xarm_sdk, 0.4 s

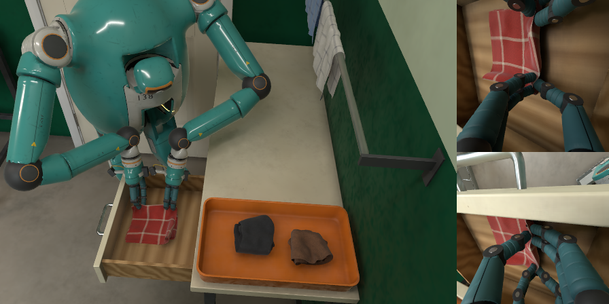R 255 -171 703, 32 -14 -94, -70 63 -33, 0, tips 0 -11 146, 12 4 146, -12 4 148. L 324 -96 701, 24 -38 -90, -67 60 -43, 0, tips 0 10 145, 12 -3 146, -12 -3 144. Base. Camera 1002 -461 1760, -51 46 -72, 63 78 4
right.set_servo_cartesian([254.7, -170.8, 703.3, -160.5, 5.7, -130.1])
right.set_gripper_position(0)
right.move_thumb(0.0, -10.7, 146.1)
right.move_index(11.5, 3.5, 146.3)
right.move_middle(-11.5, 4.3, 147.6)
left.set_servo_cartesian([324.3, -95.8, 700.7, -154.2, -6.1, -135.0])
left.set_gripper_position(0)
left.move_thumb(0.0, 9.6, 144.8)
left.move_index(11.5, -2.6, 146.5)
left.move_middle(-11.5, -3.3, 144.3)
base.move(0.0, 0.0, 0.0)

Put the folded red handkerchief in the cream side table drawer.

right.set_servo_cartesian([242.1, -166.1, 697.3, -166.0, 5.9, -130.7])
right.move_thumb(0.0, 12.7, 133.3)
right.move_index(11.5, -13.1, 138.0)
right.move_middle(-11.5, -15.0, 137.5)
left.set_servo_cartesian([313.0, -90.4, 693.9, -159.8, -6.3, -134.3])
left.move_thumb(0.0, -10.6, 133.8)
left.move_index(11.5, 14.5, 137.6)
left.move_middle(-11.5, 8.9, 138.3)
base.move(0.1, 0.1, 0.0)
